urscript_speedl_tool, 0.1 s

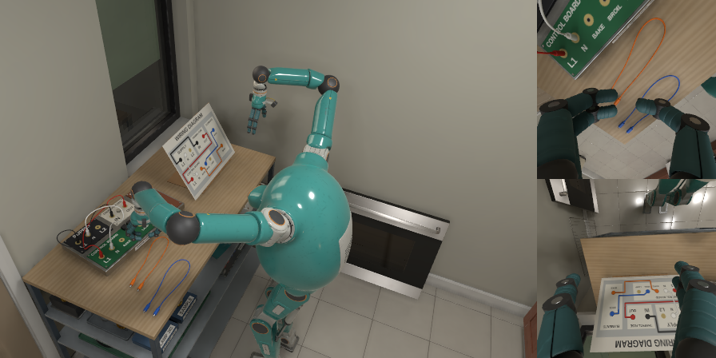R 22 1057 1647, 0 100 0, -38 0 -93, 126, tips 0 -75 146, 12 74 147, -12 74 147. L -376 1217 1078, -8 100 3, 96 8 25, 22, tips 0 20 129, 12 -19 130, -12 -19 131. Base. Camera 1386, 4 64 76, 100 -7 0

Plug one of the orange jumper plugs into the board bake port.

speedl(in_tool([0.000, 0.000, 0.000, 0.00, 0.00, 0.00]), a=5) # right
rq_move(0) # right
set_thumb([0.000, 0.000, 0.000]) # right
set_index([0.000, 0.000, 0.000]) # right
set_middle([0.000, 0.000, 0.000]) # right
speedl(in_tool([-0.137, -0.082, 0.110, 0.02, -0.43, 0.85]), a=5) # left
rq_move(210) # left
set_thumb([0.000, 0.000, 0.000]) # left
set_index([0.000, 0.000, 0.000]) # left
set_middle([0.000, 0.000, 0.000]) # left
set_base([0.000, 0.000, 0.00])
